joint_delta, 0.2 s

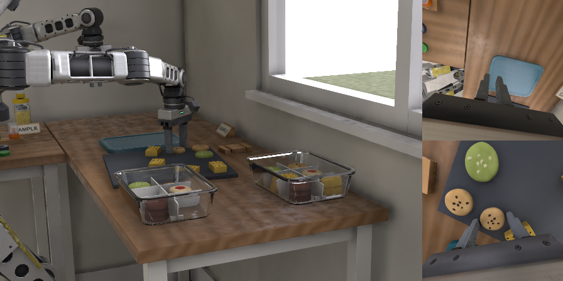R joints 86 2 -104 49 -83 76 -72, 555 -25 808, 0 0 -100, -88 -48 0, 60. L joints 96 59 -81 107 97 -103 -50, 420 272 982, 0 0 -100, 99 -15 0, 15. Torso joints 352. Base. Camera -290 -1747 1268, 48 85 -22, 87 -49 -3

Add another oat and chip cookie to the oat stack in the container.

R499497502491504504494496
